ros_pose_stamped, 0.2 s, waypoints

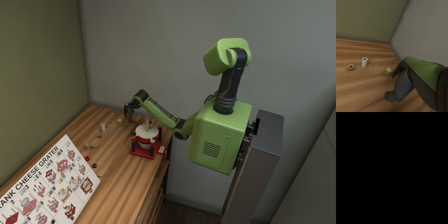R 617 -298 983, 6 11 -99, 80 -60 -2, 29, tips 14 16 124, 15 77 125, 6 44 74, -10 40 66. Base. Camera -23 720 1849, 29 -78 -56, -91 -41 9
pose: {position: {x: 0.6171, y: -0.2985, z: 0.9835}, orientation: {x: -0.892, y: -0.448, z: -0.050, w: 0.036}}
gripper: {position: 0.0290}
thumb: {thumb_x: 0.0144, thumb_y: 0.0164, thumb_z: 0.1242}
index: {index_x: 0.0150, index_y: 0.0772, index_z: 0.1253}
middle: {middle_x: 0.0061, middle_y: 0.0436, middle_z: 0.0741}
ring: {ring_x: -0.0100, ring_y: 0.0404, ring_z: 0.0655}
base: {forward: 0.0000, left: 0.0000, turn_left: 0.000}

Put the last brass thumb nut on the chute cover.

pose: {position: {x: 0.6347, y: -0.3472, z: 0.9604}, orientation: {x: -0.920, y: -0.385, z: -0.070, w: 0.035}}
gripper: {position: 0.0292}
thumb: {thumb_x: 0.0145, thumb_y: 0.0162, thumb_z: 0.1243}
index: {index_x: 0.0150, index_y: 0.0774, index_z: 0.1253}
middle: {middle_x: 0.0061, middle_y: 0.0436, middle_z: 0.0742}
ring: {ring_x: -0.0099, ring_y: 0.0404, ring_z: 0.0656}
